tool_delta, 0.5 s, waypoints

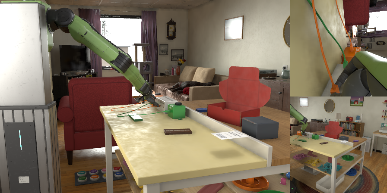R 73 341 1690, 71 66 24, -33 1 94, 4, tips 16 32 124, 17 58 125, 7 45 63, -10 43 56. Base. Camera 387, 0 17 99, 100 1 0

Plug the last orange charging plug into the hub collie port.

R493496509500495496496t505539480i508461476m500500500r500500500 B500500500
